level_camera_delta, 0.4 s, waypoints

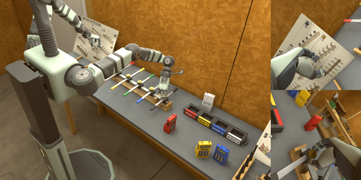R 155 942 1051, 0 100 1, -35 1 -94, 31, tips 11 17 104, 20 62 105, 5 59 104, -8 35 48. L -296 865 1500, -1 100 -1, -68 -1 -74, 37, tips 13 -14 104, 20 -64 106, 5 -64 105, -9 -34 56. Base. Camera 1031, -1 65 76, 100 2 0

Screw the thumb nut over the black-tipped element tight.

R503500496500474501506t501497501i500501500m500505500r500499506 L500500500500499500499t500500500i500499500m500500500r500500500 B500500501
